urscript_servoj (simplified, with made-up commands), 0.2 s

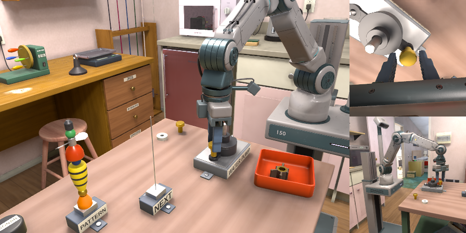R joints 31 37 27 81 -17 65 -131, 621 -144 1041, 1 -1 -100, 78 63 0, 38. Torso joints 538. Base. Camera 1187 113 1395, -76 -50 -41, -54 84 -3
servoj([0.5489, 0.6374, 0.4669, 1.4220, -0.3047, 1.1418, -2.2831])
rq_move(167)
set_torso([0.538])
set_base([0.000, 0.000, 0.0000])

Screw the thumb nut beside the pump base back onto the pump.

servoj([0.5997, 0.6552, 0.5513, 1.4213, -0.3629, 1.1546, -2.6246])
set_base([0.000, 0.000, -0.0002])
